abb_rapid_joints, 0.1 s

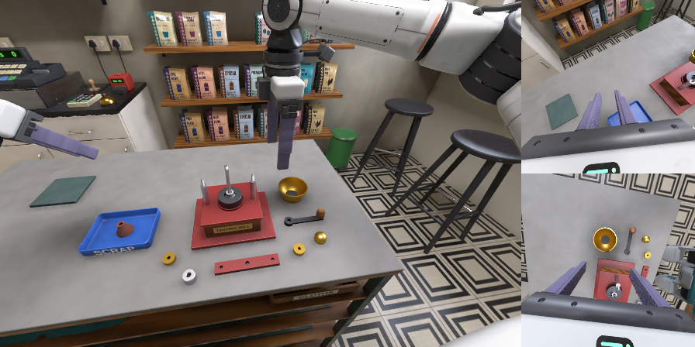R joints 116 35 -102 79 111 -97 -35, 517 -207 181, 0 0 -100, -98 19 0, 104. L joints 119 48 -110 87 -72 55 2, 630 202 200, 51 -35 -79, -58 -82 0, 32. Torso joints 313. Base. Camera 150 -30 434, 73 -27 -63, -35 -94 0
T_ROB_R: MoveAbsJ [116.4,34.5,-101.6,79.4,110.7,-97.4,-35.0], vmax, fine, tool0;
T_ROB_R: g_MoveTo 103.5;
T_ROB_L: MoveAbsJ [119.0,47.5,-109.8,87.2,-72.5,54.9,2.0], vmax, fine, tool0;
T_ROB_L: g_MoveTo 32.0;
Set_torso [313.3];
Set_base [0.0,0.0,0.0];

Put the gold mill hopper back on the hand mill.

T_ROB_R: MoveAbsJ [113.5,39.9,-104.0,81.7,107.4,-94.1,-38.8], vmax, fine, tool0;
T_ROB_L: MoveAbsJ [119.0,47.5,-109.8,87.1,-72.4,55.1,2.0], vmax, fine, tool0;
Set_torso [312.5];
Set_base [-0.1,0.0,0.0];
